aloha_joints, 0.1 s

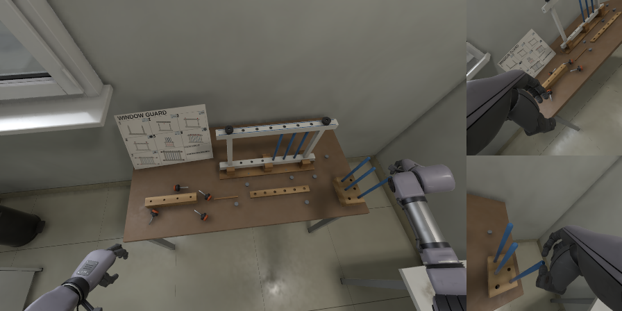R joints 5 44 81 19 -61 45, 475 -637 275, 0 0 -100, 71 -70 0, 8, tips 16 30 108, 22 63 110, 5 44 74, -11 40 66, -27 38 60. L joints -45 47 133 18 -43 22, 288 345 263, 0 -1 -100, -97 26 0, 41, tips 15 -19 124, 23 -74 125, 5 -75 126, -11 -40 66, -27 -38 59. Torso joints 614. Base. Head -6 60. Camera 226 -7 990, 50 -6 -87, -11 -99 0
[-0.793, 0.814, 2.320, 0.317, -0.756, 0.386, 0.43, 0.015, -0.019, 0.124, 0.023, -0.074, 0.125, 0.005, -0.075, 0.126, -0.011, -0.040, 0.066, -0.027, -0.038, 0.059, 0.089, 0.774, 1.411, 0.331, -1.058, 0.791, 0.08, 0.016, 0.030, 0.108, 0.022, 0.063, 0.110, 0.005, 0.044, 0.074, -0.011, 0.040, 0.066, -0.027, 0.038, 0.060, 0.614, 0.000, 0.000, 0.000, -0.111, 1.046]

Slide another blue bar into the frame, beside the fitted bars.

[-0.794, 0.815, 2.320, 0.318, -0.756, 0.386, 0.42, 0.015, -0.019, 0.124, 0.023, -0.074, 0.125, 0.005, -0.076, 0.126, -0.012, -0.040, 0.065, -0.027, -0.038, 0.059, 0.087, 0.771, 1.408, 0.326, -1.053, 0.793, 0.08, 0.016, 0.030, 0.108, 0.022, 0.062, 0.110, 0.005, 0.044, 0.074, -0.011, 0.040, 0.066, -0.027, 0.038, 0.060, 0.614, 0.000, 0.000, 0.000, -0.111, 1.046]
